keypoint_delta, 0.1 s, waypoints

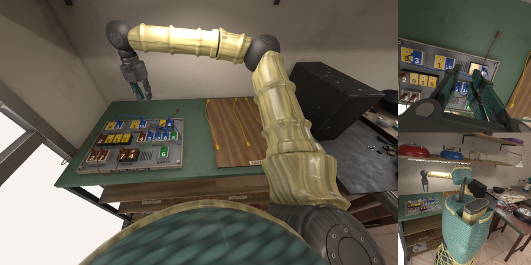R -251 328 546, 4 100 2, 100 -4 1, 26. Base. Head -22 46. Camera 523, 0 72 69, 100 0 0

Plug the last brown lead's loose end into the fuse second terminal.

R543519528517483589508482580 B500500500 E501500
